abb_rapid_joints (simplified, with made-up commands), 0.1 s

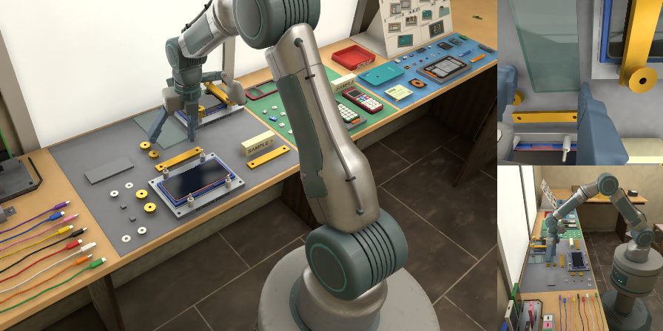R joints 28 37 95 0 48 -167, 545 -273 14, 0 0 -100, -65 -76 -1, 90. Torso joints 38. Base. Camera 22 474 760, 30 -67 -68, -88 -47 6
MoveAbsJ [28.0,36.6,95.2,0.5,48.0,-167.5], v10, fine, tool0;
g_MoveTo 89.5;
Set_torso [37.6];
Set_base [0.0,0.0,0.0];

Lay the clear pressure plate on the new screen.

MoveAbsJ [27.1,36.2,95.8,0.5,47.7,-166.5], v50, fine, tool0;
g_MoveTo 90.0;
